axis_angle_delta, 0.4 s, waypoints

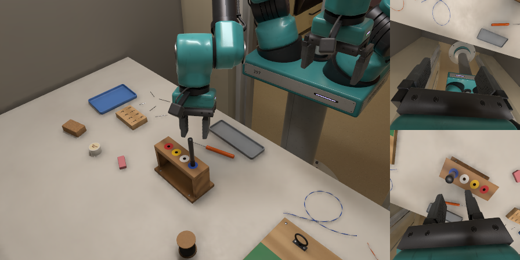R 704 18 163, 22 13 -97, 52 -85 0, 41. L 518 240 326, 0 0 -100, 0 -100 0, 94. Camera 1120 442 690, -52 -54 -66, -67 74 -7

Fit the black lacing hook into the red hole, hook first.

right position: 1.8 -1.1 0.4; rotation: 0.00 0.00 1.00 25.0
